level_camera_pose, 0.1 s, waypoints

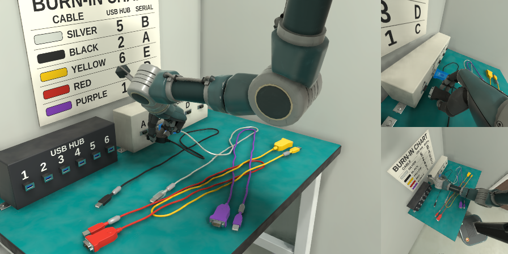R -84 427 937, -24 94 22, 65 -1 76, 25, tips 15 25 124, 24 65 126, 6 65 125, -10 43 56, -22 42 51. Base. Camera 486, 0 40 92, 100 0 0
R479607484476594522565499576025t500500500i500500500m500500500r500500500l500500500 B500500500

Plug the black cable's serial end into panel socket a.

R479607484475594522564499577010t502515496i499491497m499495498l501499501
